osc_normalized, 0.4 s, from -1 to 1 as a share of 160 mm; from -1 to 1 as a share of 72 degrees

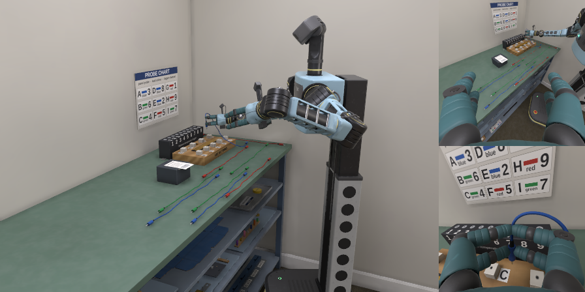R 551 -552 156, 98 -16 -11, -18 -97 -15, 0, tips 19 -5 109, 19 6 108, -19 10 109, -19 -10 108. L 361 461 392, 31 -86 -40, -94 -34 0, 112, tips 19 66 131, 19 -66 131, -19 -66 131, -19 66 131. Base. Camera 443 1759 685, 1 -96 -28, -100 -1 0

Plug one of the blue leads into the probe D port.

[-0.039, -0.088, -0.122, -0.059, -0.006, -0.027, 1.00, 0.000, 0.000, 0.000, 0.000, 0.000, 0.000, 0.000, 0.000, 0.000, 0.000, 0.000, 0.000, 0.001, -0.002, 0.000, 0.000, 0.000, 0.000, -1.00, 0.000, 0.000, 0.000, 0.000, 0.000, 0.000, 0.000, 0.000, 0.000, 0.000, 0.000, 0.000, 0.000, 0.000, 0.000]
